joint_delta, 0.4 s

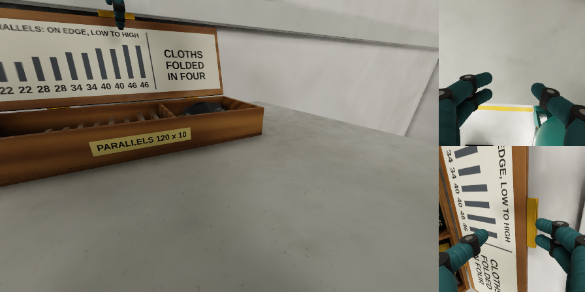R joints 126 43 -90 68 77 -64 59, 735 -74 276, 70 1 -71, 71 -1 70, 59, tips 0 -39 145, 12 37 146, -12 38 146. L joints 129 106 -92 134 -67 90 -36, 329 309 186, 1 0 -100, 1 -100 0, 49, tips 0 33 145, 12 -32 147, -12 -33 146. Torso joints 438. Base. Head -28 24. Camera 186 -43 161, 81 -43 -41, -47 -88 0

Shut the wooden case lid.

R491467508429508508459501t500500500i500500500m500500500 L500500500500500500500501t500500500i500500500m500499500 B500500500 E501500
